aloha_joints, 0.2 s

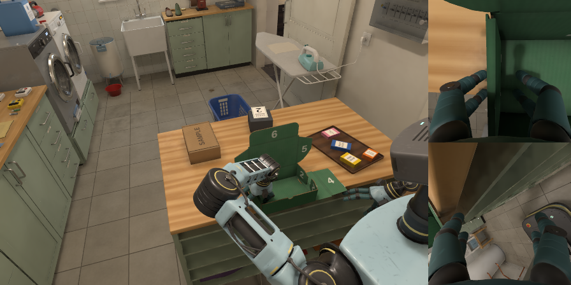R joints 91 105 -130 129 -79 26 -43, 345 -274 832, 39 55 -74, -56 -49 -67, 112, tips 19 -66 131, 19 66 131, -19 66 131, -19 -66 131. L joints 116 25 -127 102 -87 58 -26, 507 102 917, 25 3 -97, -15 -99 -6, 45, tips 19 34 131, 19 -27 130, -19 -28 130, -19 32 131. Torso joints 685. Base. Camera -93 470 1756, 74 -27 -62, -40 -91 -8
[2.017, 0.436, -2.223, 1.789, -1.515, 1.005, -0.452, 0.40, 0.019, 0.034, 0.131, 0.019, -0.027, 0.130, -0.019, -0.028, 0.130, -0.019, 0.032, 0.131, 1.591, 1.834, -2.265, 2.249, -1.381, 0.452, -0.752, 1.00, 0.019, -0.066, 0.131, 0.019, 0.066, 0.131, -0.019, 0.066, 0.131, -0.019, -0.066, 0.131, 0.685, 0.000, 0.000, 0.000]

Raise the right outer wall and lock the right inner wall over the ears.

[2.012, 0.427, -2.219, 1.786, -1.550, 0.970, -0.390, 0.56, 0.019, 0.039, 0.132, 0.019, -0.040, 0.131, -0.019, -0.039, 0.131, -0.019, 0.039, 0.131, 1.591, 1.833, -2.266, 2.249, -1.380, 0.451, -0.753, 1.00, 0.019, -0.066, 0.131, 0.019, 0.066, 0.131, -0.019, 0.066, 0.131, -0.019, -0.066, 0.131, 0.685, 0.000, 0.000, 0.000]
